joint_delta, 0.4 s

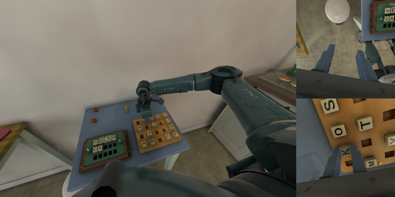R joints 87 31 -103 97 -94 76 -22, 457 -111 39, -1 0 -100, -100 3 1, 21. L joints 115 76 -87 119 -71 110 -152, 342 335 283, 0 1 -100, -32 -95 -1, 44. Torso joints 386. Base. Camera 110 -25 502, 72 -22 -65, -29 -96 0

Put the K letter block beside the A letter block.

R558485521526553542530494 L505499497498502502500500 T498 B500500500
